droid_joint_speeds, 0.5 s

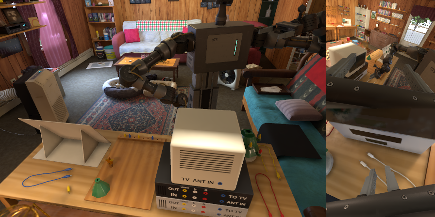R joints 63 61 -111 130 -12 -60 -76, 438 -294 884, 61 9 -79, 16 -99 0, 22. L joints 78 54 -35 138 -40 15 -65, 381 97 1392, 12 -98 -14, -99 -12 0, 110. Torso joints 816. Camera 1217 -547 1600, -83 13 -54, 17 98 -3

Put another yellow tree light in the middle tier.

[-0.39, 0.59, -0.02, -0.09, 0.63, 0.62, -0.69, 0.80, 0.00, 0.00, 0.00, 0.00, 0.00, 0.00, 0.00, 0.00, 0.000]
